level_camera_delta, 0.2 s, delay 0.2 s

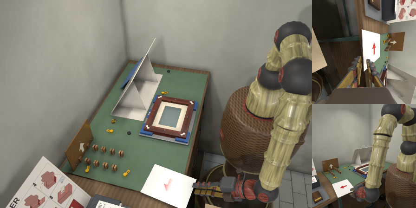R 150 1009 539, -77 54 34, -50 -84 22, 17. Base. Camera 1035, -2 69 72, 100 3 0

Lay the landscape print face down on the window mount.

R483508508499499500500 B500500500
